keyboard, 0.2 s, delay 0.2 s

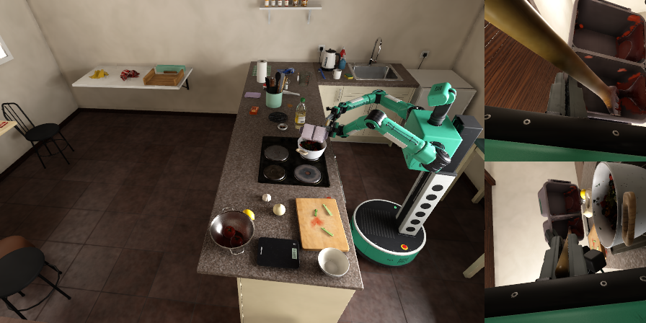R 619 1080 1725, -73 6 -68, 1 100 8, 8. L 540 1047 1567, -89 -38 -25, -23 85 -47, 2. Base. Camera 1305, -2 65 76, 100 3 0

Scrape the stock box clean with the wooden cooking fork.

R> d2 r7 w7 i3 l2 x8 L> x2
